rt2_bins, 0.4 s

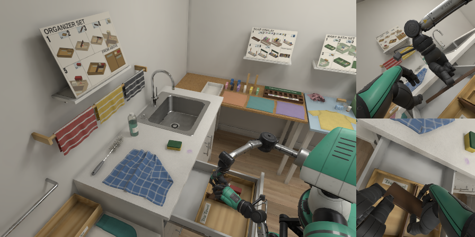R 535 21 164, -50 17 -85, 81 -25 -53, 27, tips 16 18 107, 16 77 108, 6 45 64, -10 42 57, -22 42 52. L 537 110 236, 61 -24 -75, -70 28 -66, 29, tips 14 -25 124, 23 -69 126, 7 -69 125, -10 -40 67, -22 -39 60. Base. Camera 486 764 1164, 31 -74 -59, -92 -40 1

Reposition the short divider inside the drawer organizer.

0 132 117 140 136 156 120 223 128 128 128 128 128 128 128 128 128 128 128 128 128 128 128 123 103 126 125 122 131 179 128 128 128 128 128 128 128 128 128 128 128 128 128 128 128 128 128 128
